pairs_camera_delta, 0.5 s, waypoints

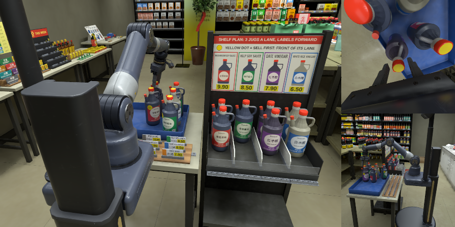R -87 -184 1347, -18 85 49, -34 41 -84, 52. Base. Camera 642, -2 -90 -44

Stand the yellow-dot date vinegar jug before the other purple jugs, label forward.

position x=-2 y=+4 z=+2 rotation rx=+0.1 ry=-0.5 rz=-0.2 grip=-40 | base forward=+0 left=+1 turn_left=+0.0
